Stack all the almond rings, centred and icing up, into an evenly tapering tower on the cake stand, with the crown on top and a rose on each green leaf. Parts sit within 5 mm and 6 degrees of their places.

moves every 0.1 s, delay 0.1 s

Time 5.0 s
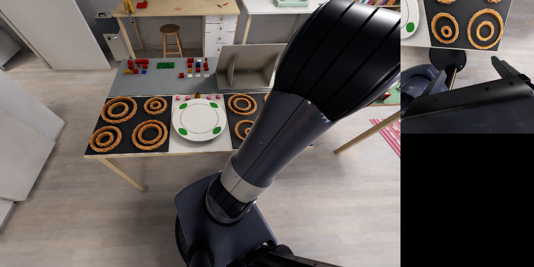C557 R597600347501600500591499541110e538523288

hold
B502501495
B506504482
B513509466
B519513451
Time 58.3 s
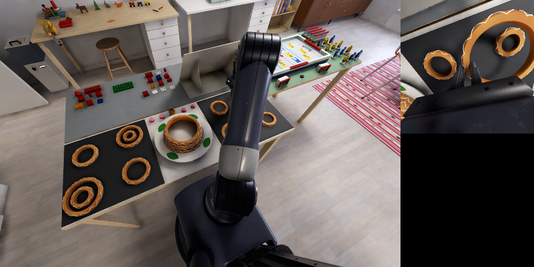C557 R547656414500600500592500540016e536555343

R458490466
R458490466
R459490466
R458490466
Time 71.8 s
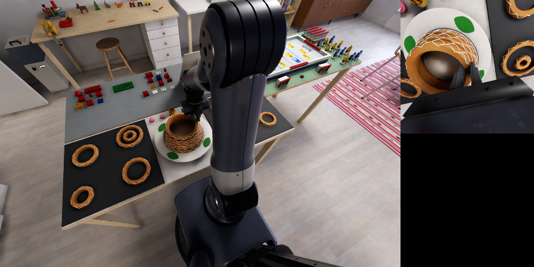C557 R495648363500600500592500540016e514530305

R501499500
hold
hold
hold
R500500499500500500513
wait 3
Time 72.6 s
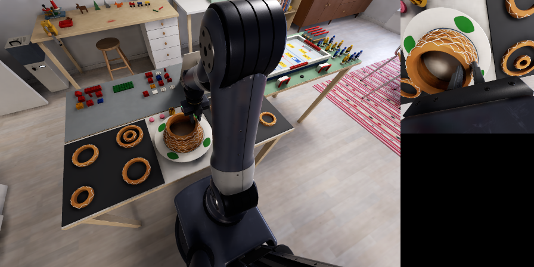C557 R495648363500600500592500540029e514530305

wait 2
R500490500
R504481499
R523484495
R542495492
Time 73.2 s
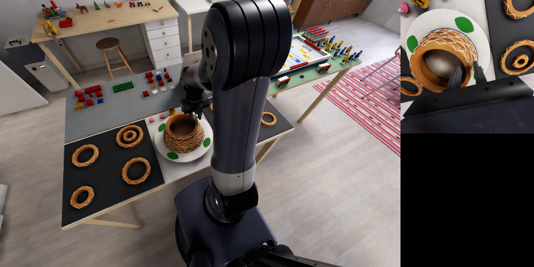C557 R496644363500600500592500540029e515529302

R547511491
R545525491
R541534492
R538538492
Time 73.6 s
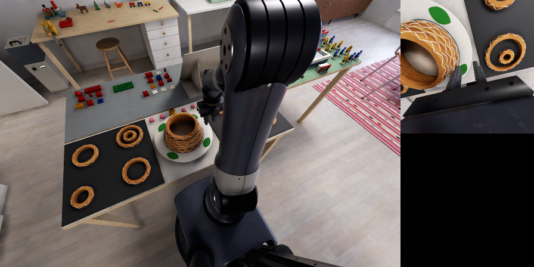C557 R514647359500600500592500540029e521528300

R532536493501499500500
R527531495
R521523496
R514515497
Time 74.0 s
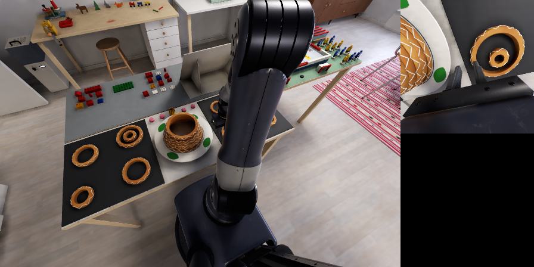C557 R529663356499600500592501540029e526532311

R507507498
hold
hold
hold
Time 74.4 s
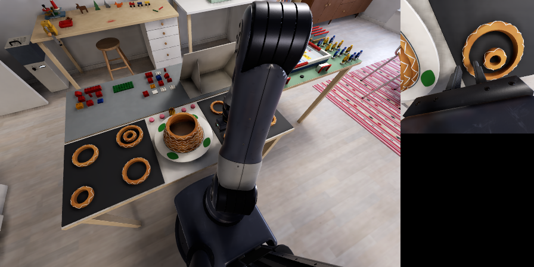C557 R533667356500600500592500540029e528534315

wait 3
R499500499
hold
R500500500
hold
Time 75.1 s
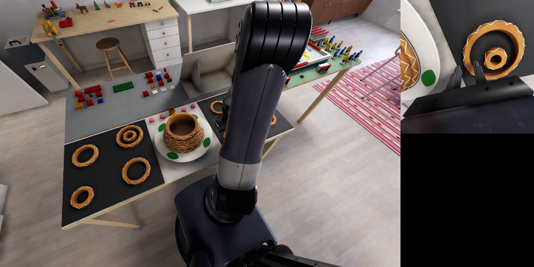C557 R532667356500600500592500540029e528534315

hold
R500502500
R501504501
R501505502
R500505501
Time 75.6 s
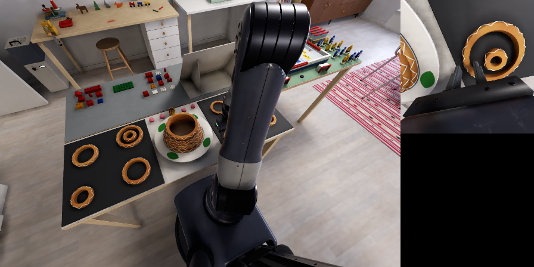C557 R533668356500600500592500540029e528534316

R500505500
R500505499
R500505499499501500500
R500506500
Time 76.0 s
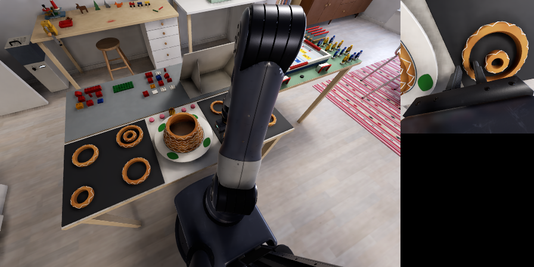C557 R532671356500600500592500540029e528536318

R500505500500500500500
R500503500
hold
hold
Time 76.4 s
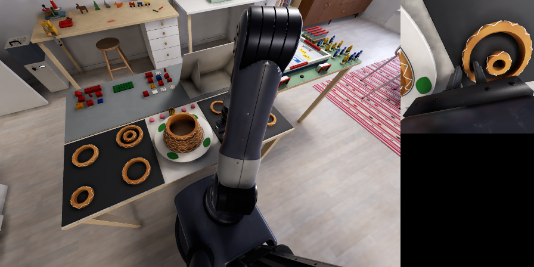C557 R532673356500600500592500540029e529537320

R501500499500500500497
hold
R500500500500500500497
R500499500
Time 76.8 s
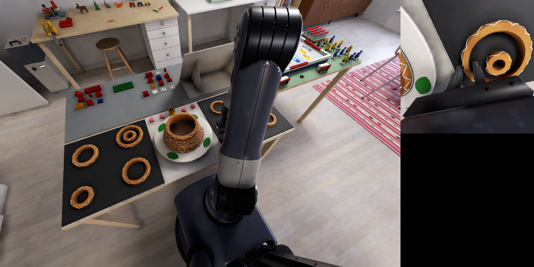C557 R533673356500600500592500540023e529537321

R500499500500500500497
hold
R500500499500500500497
hold
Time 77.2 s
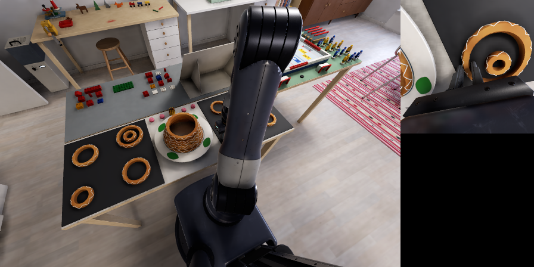C557 R533673356500600500592500540017e529537320

R500500500500500500497
hold
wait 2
R500492499
R500484499
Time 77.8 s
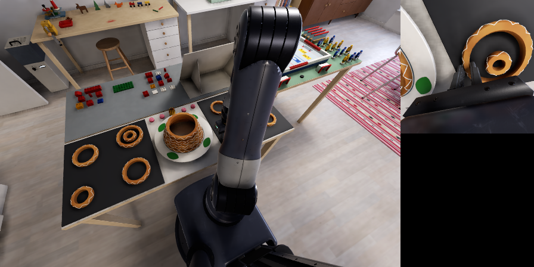C557 R532673356500600500592500540016e529537321

R500479500
R501478500
R501480500
R500484500
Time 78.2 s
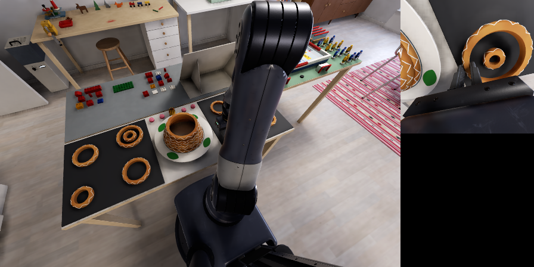C557 R533664356500600500592500540016e528533313

R500491500
R500497500501500500500
hold
hold
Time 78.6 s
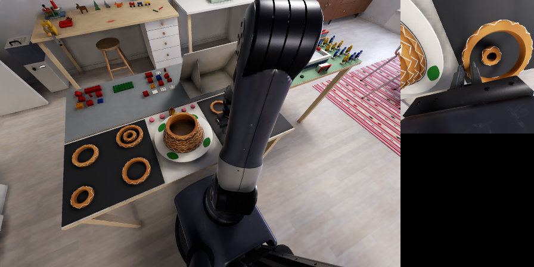C557 R532660356500600500592500540016e527531309

R493492499
R485484498
R476475497
R469470496
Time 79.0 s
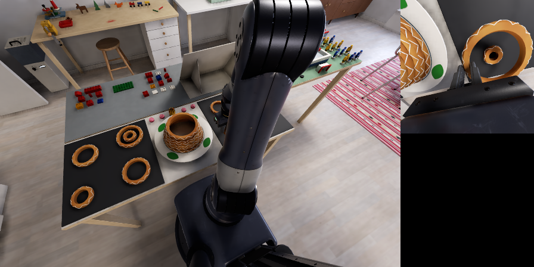C557 R529657356500600500592500540016e526530305

R464468496
R461469496
R455478495
R451489495
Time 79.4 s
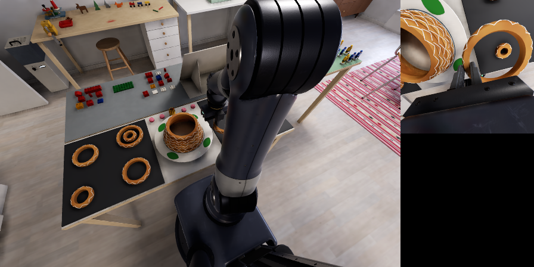C557 R514643354500600501592500540016e522526293

R449496495499500500500
R448499495
R448500495
R449499495
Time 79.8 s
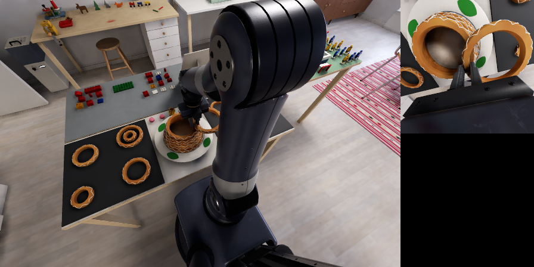C557 R491640352501600500592500540016e516527292

R453499495
R460499495
R470500497
R480500498
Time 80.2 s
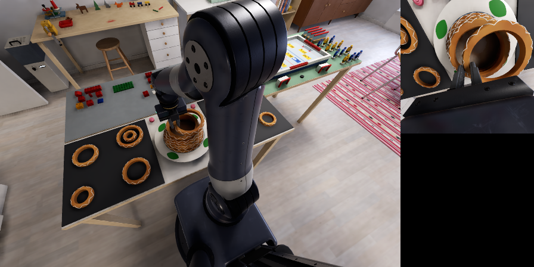C557 R471640350500600500592500540016e509528295

R491500499
hold
hold
hold
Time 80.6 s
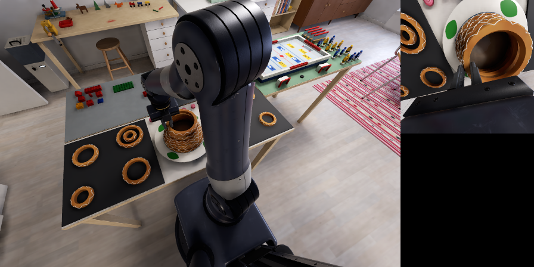C557 R465640349500600500592500540016e507529297

hold
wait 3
R500505500
R500510499
R500510499
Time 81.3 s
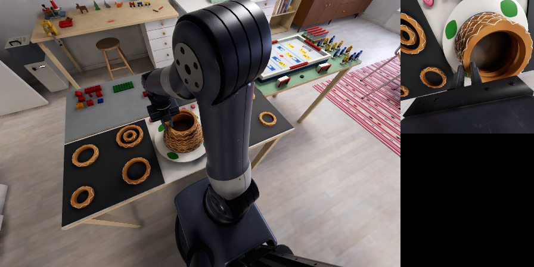C557 R465641349500600500592500540016e507529297

R500505500
R501502500
R501500500501500500500
hold
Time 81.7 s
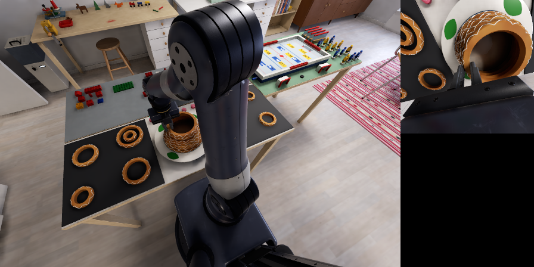C557 R465644349500600500592500540016e505530299

hold
R501500500500500500508
hold
hold
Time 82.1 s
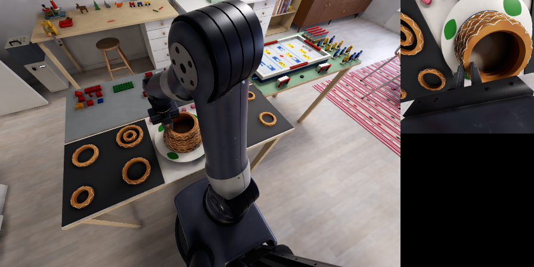C557 R465644349500600500592500540021e505530298

hold
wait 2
R500489500
R497480501
R481484506
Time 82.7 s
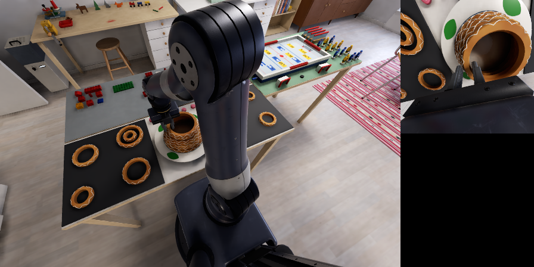C557 R465642349500600500592500540024e506529298

R464495511
R456508513
R458518513
R461527513500500500500
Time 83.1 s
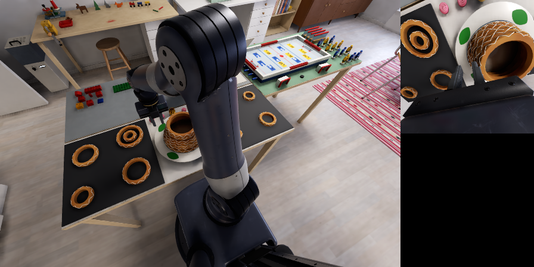C557 R452640353500600500592500540024e499532302

R464532511
R465534510
R467533510
R470531510
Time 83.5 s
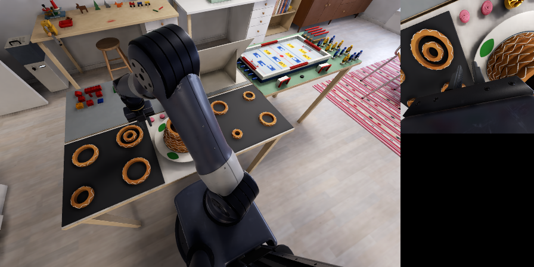C557 R436652358501600500592499540024e485541312

R474526509
R481519506
R488512503
R495505501
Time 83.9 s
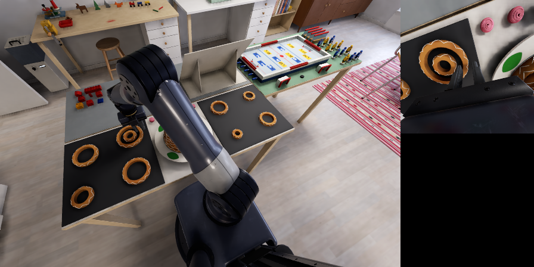C557 R424664361501600500592499540024e474552318

hold
R501499500
R502499500500499500500
hold
hold
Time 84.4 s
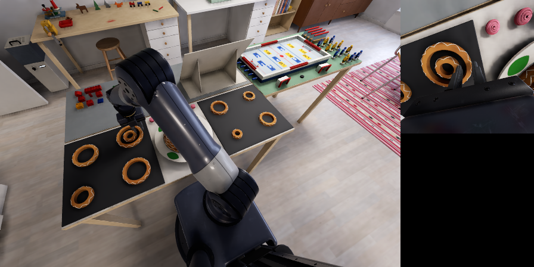C557 R422665362500600500591500541024e473554319

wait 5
R501500500
R502502500
R502504501500501500500
R502505501
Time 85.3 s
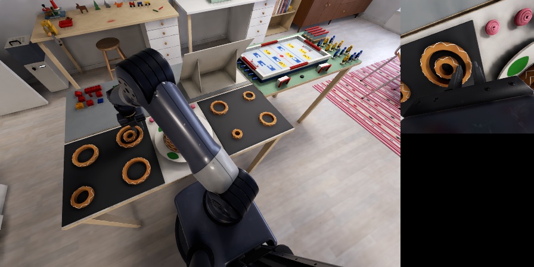C557 R422666362501600500591500541024e473554319

R501505500
R501504500500500501500
R501504500
R501505500
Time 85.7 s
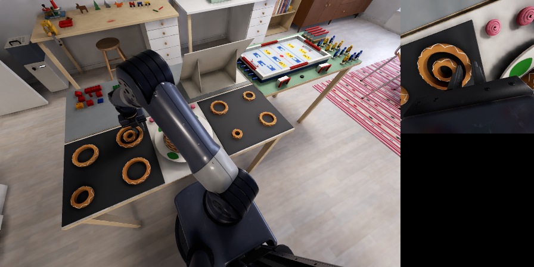C557 R423668362500600500592500540024e472555320

R501505499
R501504499
R501503499
R501501500
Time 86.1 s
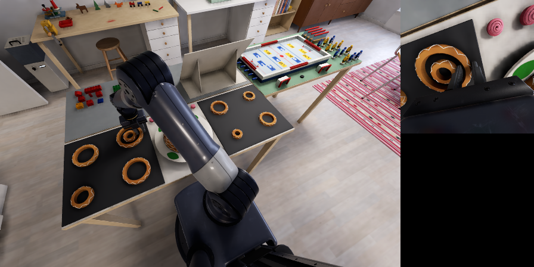C557 R423671362500600500592500540024e472556320

hold
R501499500500500500497
hold
hold
hold
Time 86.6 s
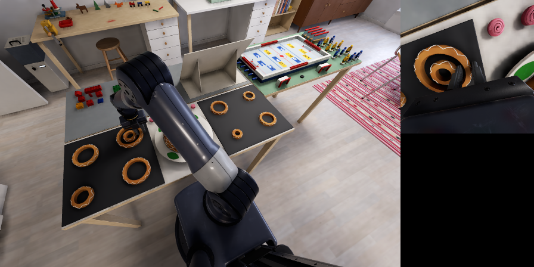C557 R423671362500600500592500540024e471556321

hold
R501499500500500500497
hold
R502499499500500500497
